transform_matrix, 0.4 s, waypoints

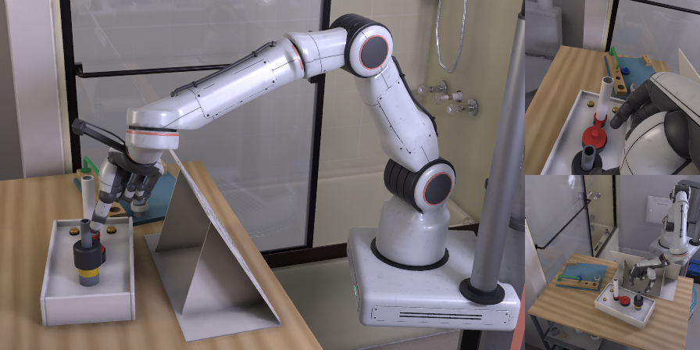R 702 153 199, 39 1 -92, 4 -100 0, 43, tips 21 22 176, 21 111 178, 9 62 105, -14 57 91, -30 56 82. Base. Camera 402 1439 886, -1 -91 -42, -100 -1 4
matrix: 0.920 0.039 0.391 0.702 0.037 -0.999 0.014 0.153 0.391 0.002 -0.920 0.199; gripper: 0.043; thumb: 0.021 0.022 0.176; index: 0.021 0.111 0.178; middle: 0.009 0.062 0.105; ring: -0.014 0.057 0.091; little: -0.030 0.056 0.082
base: 0.000 0.000 0.000

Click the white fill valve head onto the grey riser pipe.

matrix: 0.989 0.042 0.144 0.698 0.042 -0.999 0.004 0.071 0.144 0.002 -0.990 0.235; index: 0.021 0.110 0.178; ring: -0.014 0.057 0.094; little: -0.030 0.055 0.085
